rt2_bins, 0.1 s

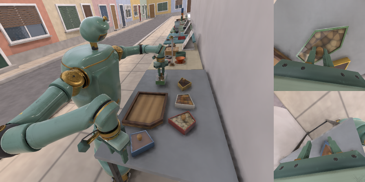R 399 -430 137, -1 0 -100, -94 34 1, 55. L 425 343 90, 0 1 -100, 79 61 0, 23. Base. Camera 604 -649 561, -34 79 -52, 94 32 -14

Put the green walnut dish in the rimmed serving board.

0 128 128 128 128 128 128 127 126 110 131 128 128 113 253 128 128 128
